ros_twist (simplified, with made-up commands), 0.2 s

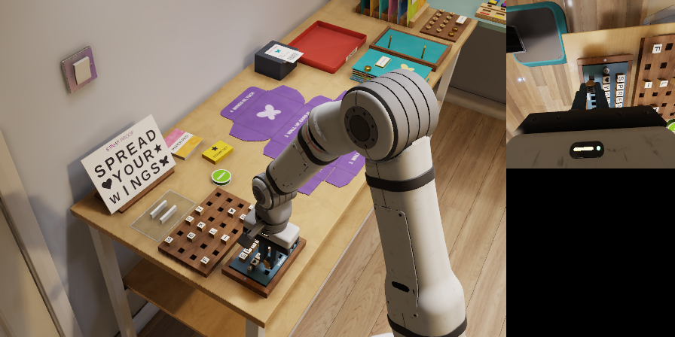R 428 -148 77, 1 0 -100, 100 -1 1, 15. Base. Camera 99 466 993, 38 -63 -68, -84 -54 2

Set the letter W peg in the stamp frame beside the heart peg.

twist: {linear: {x: 0.007, y: -0.001, z: -0.074}, angular: {x: 0.00, y: 0.00, z: 0.00}}
gripper: {position: 0.000}
cmd_vel: {linear: {x: 0.000, y: 0.000}, angular: {z: 0.00}}
